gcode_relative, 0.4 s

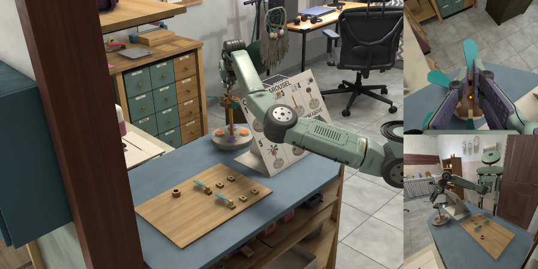R 849 -413 244, 29 -56 -77, -88 -47 1, 7. Base. Camera 397 1174 883, 31 -83 -46, -95 -31 -7

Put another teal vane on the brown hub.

G91 G1 X-2.1 Y3.0 Z-5.5 A0.0 B0.0 C0.0 S0.0
